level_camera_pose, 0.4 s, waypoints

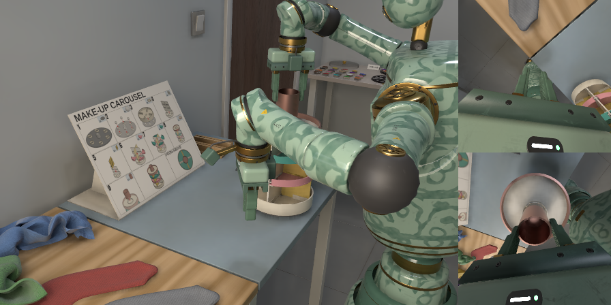R 164 342 1176, 0 100 1, 98 -1 17, 59. L 55 477 817, 1 100 5, -11 -5 99, 22. Base. Camera 1440, 1 40 92, 100 -3 0
R541586544500600501598499517059 L514619454501600505489495599022 B500500500

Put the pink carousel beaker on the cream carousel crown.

R541592544501600500598499518054
